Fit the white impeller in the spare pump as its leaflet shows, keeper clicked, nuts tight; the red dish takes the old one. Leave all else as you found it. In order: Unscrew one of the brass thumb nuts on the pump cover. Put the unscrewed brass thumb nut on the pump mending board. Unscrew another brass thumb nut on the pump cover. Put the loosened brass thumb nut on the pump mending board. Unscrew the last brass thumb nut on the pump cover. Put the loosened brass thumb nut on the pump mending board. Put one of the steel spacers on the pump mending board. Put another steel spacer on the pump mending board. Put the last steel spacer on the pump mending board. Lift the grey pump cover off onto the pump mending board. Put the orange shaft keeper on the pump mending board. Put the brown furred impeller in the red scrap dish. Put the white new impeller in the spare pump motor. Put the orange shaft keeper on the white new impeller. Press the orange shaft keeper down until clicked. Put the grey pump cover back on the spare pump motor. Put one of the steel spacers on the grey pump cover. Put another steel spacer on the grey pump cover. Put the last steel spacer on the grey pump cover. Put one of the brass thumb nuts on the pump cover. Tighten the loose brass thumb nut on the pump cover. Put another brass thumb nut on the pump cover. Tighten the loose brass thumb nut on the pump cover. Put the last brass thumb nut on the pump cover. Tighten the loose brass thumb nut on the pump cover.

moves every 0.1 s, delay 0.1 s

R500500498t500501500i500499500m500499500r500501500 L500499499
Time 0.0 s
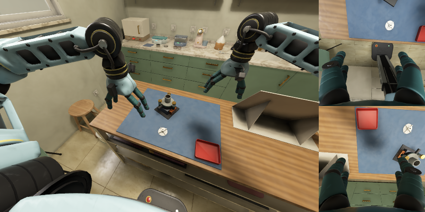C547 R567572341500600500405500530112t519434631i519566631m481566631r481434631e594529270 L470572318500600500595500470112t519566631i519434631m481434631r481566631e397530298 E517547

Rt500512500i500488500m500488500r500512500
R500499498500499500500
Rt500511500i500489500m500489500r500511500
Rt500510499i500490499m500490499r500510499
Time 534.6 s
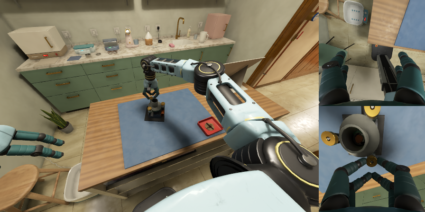C547 R487616383500600500402500522018t519483630i519517631m481506627r481494627e543550330 L417571272500600500588500547112t519566631i519434631m481434631r481566631e380529206 E472547

R505499498500523500500
hold
hold
hold
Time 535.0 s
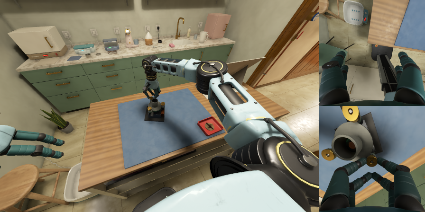C547 R488616383500600500409500541018t519483630i519517631m481506627r481494627e544549331 L417571272500600500588500547112t519566631i519434631m481434631r481566631e380529206 E472547

hold
R501499499500499500500t500506498i500489496m500497498r500504498
R501499499500495500500t500499500i500499500m500499500r500499500
R498499500500478500500t500498500i500502500m500502500r500498500
R495499500500460500500t500496500i500504500m500504500r500496500
R492499499500445500500m500504500
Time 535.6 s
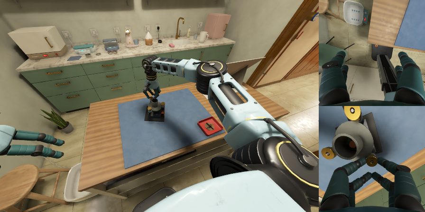C547 R488616383500600500404500529023t519481630i519520631m481507627r481492627e542550331 L417571272500600500588500547112t519566631i519434631m481434631r481566631e380529206 E472547

R491500498500439500500
R491500496500438500500t500500501m500507502r500494502
R491500495501437500500t500500501i500501500m500509503r500491503
R492499493501437500500m500510504r500490504
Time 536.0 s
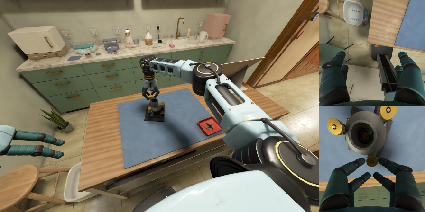C547 R485616383500600499408500461027t519478631i519522631m481512628r481488627e539551330 L417571272500600500588500547112t519566631i519434631m481434631r481566631e380529206 E472547

R494499492501437500500t500499500r500492503
R495499491500437500500m500505502
R497499490500441500500r500497501
R498499492500458500500m500502500
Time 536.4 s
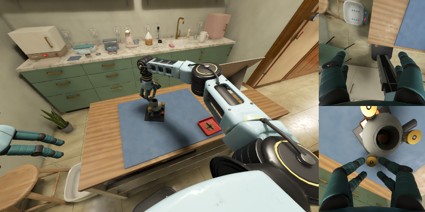C547 R482616381500600500457500410029t519478631i519522631m481521631r481479631e540551330 L417571272500600500588500547112t519566631i519434631m481434631r481566631e380529206 E472547

R500499495500477500500
Rm500501500r500499500
hold
R501500499
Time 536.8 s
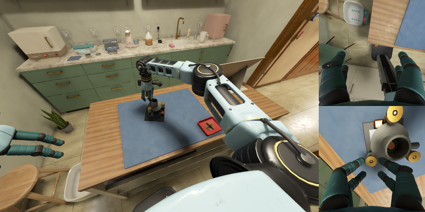C547 R482616379501600500485500401029t519478631i519522631m481522631r481478631e540551330 L417571272500600500588500547112t519566631i519434631m481434631r481566631e380529206 E472547

hold
Rt500505500i500495500m500495500r500505500
R501499499500501500500
R501499499500502500500t500505500i500495500m500495500r500505500
R501499499t500500499i500495500m500495500r500505500
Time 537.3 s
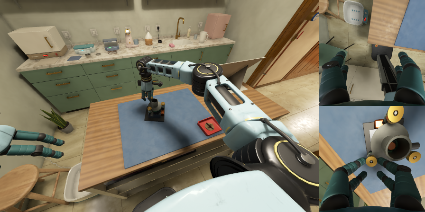C547 R482616380501600500484500401022t519480632i519519631m481518631r481482631e540551330 L417571272500600500588500547112t519566631i519434631m481434631r481566631e380529206 E472547

R501499499501502500500t500505498i500493498m500494498r500506498
R501499499501502500500t500510496i500486494m500488495r500512495
R502499501500513500500t500515495i500481491m500483492r500517492
R503499504500531500500r500514494
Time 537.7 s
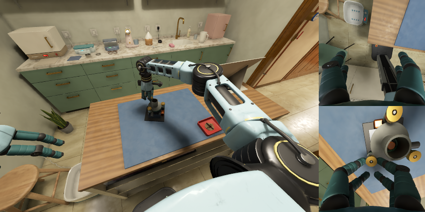C547 R482616380501600500479500402020t519482631i519517631m481508627r481492627e540551330 L417571272500600500588500547112t519566631i519434631m481434631r481566631e380529206 E472547

R504499506500548500500t500514495i500481492m500491496
R506499506500558500500
R508499506500561500500
R509499505500562500500
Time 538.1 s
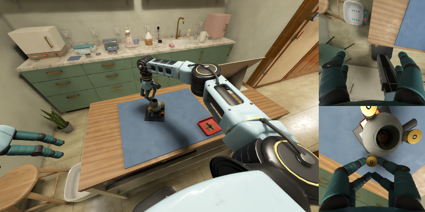C547 R483616382501600500428500431019t519482630i519517631m481506627r481494627e539551330 L417571272500600500588500547112t519566631i519434631m481434631r481566631e380529206 E472547

R510499503500562500500e501496500 Le501500502
R511499502500562500500
R511499500500562500500
R511499498500562500500
